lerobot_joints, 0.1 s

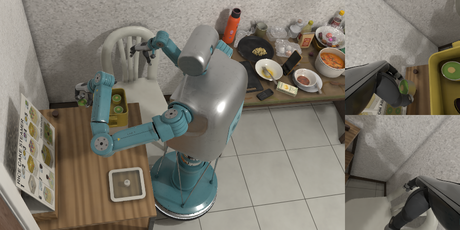R joints 29 13 -13 126 9 -108 19, 480 -200 132, 0 0 -100, 100 0 0, 96, tips 15 -12 123, 21 106 124, 4 106 125. L joints 73 46 -54 117 41 -102 41, 527 262 220, 1 30 -95, -100 6 1, 24, tips 15 -18 124, 16 -70 125, 7 -44 63. Torso joints 292. Base. Camera -186 1049 1624, 18 -55 -81, -88 -46 12
{"right_j1.pos": 29.1, "right_j2.pos": 12.9, "right_j3.pos": -13.3, "right_j4.pos": 126.4, "right_j5.pos": 8.9, "right_j6.pos": -107.7, "right_j7.pos": 19.2, "right_grip.pos": 100, "right_thumb_x.pos": 15.0, "right_thumb_y.pos": -12.0, "right_thumb_z.pos": 123.1, "right_index_x.pos": 21.2, "right_index_y.pos": 105.6, "right_index_z.pos": 124.3, "right_middle_x.pos": 4.0, "right_middle_y.pos": 106.3, "right_middle_z.pos": 125.3, "left_j1.pos": 72.7, "left_j2.pos": 46.5, "left_j3.pos": -54.4, "left_j4.pos": 116.9, "left_j5.pos": 41.0, "left_j6.pos": -101.9, "left_j7.pos": 41.3, "left_grip.pos": 25, "left_thumb_x.pos": 14.7, "left_thumb_y.pos": -18.3, "left_thumb_z.pos": 124.3, "left_index_x.pos": 15.7, "left_index_y.pos": -70.5, "left_index_z.pos": 125.4, "left_middle_x.pos": 6.7, "left_middle_y.pos": -44.0, "left_middle_z.pos": 63.1, "t1.pos": 291.7, "forward.pos": 0.0, "left.pos": 0.0, "turn_left.pos": 0.0}

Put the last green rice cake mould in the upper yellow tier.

{"right_j1.pos": 29.2, "right_j2.pos": 12.9, "right_j3.pos": -13.3, "right_j4.pos": 126.5, "right_j5.pos": 8.9, "right_j6.pos": -107.8, "right_j7.pos": 19.2, "right_grip.pos": 100, "right_thumb_x.pos": 15.0, "right_thumb_y.pos": -12.0, "right_thumb_z.pos": 123.1, "right_index_x.pos": 21.2, "right_index_y.pos": 105.6, "right_index_z.pos": 124.3, "right_middle_x.pos": 4.0, "right_middle_y.pos": 106.3, "right_middle_z.pos": 125.3, "left_j1.pos": 78.6, "left_j2.pos": 46.5, "left_j3.pos": -58.6, "left_j4.pos": 125.4, "left_j5.pos": 46.5, "left_j6.pos": -109.1, "left_j7.pos": 50.4, "left_grip.pos": 9, "left_thumb_x.pos": 15.3, "left_thumb_y.pos": -30.5, "left_thumb_z.pos": 122.4, "left_index_x.pos": 16.3, "left_index_y.pos": -59.3, "left_index_z.pos": 123.1, "left_middle_x.pos": 6.6, "left_middle_y.pos": -44.0, "left_middle_z.pos": 63.0, "t1.pos": 291.3, "forward.pos": 0.0, "left.pos": -0.1, "turn_left.pos": 0.0}
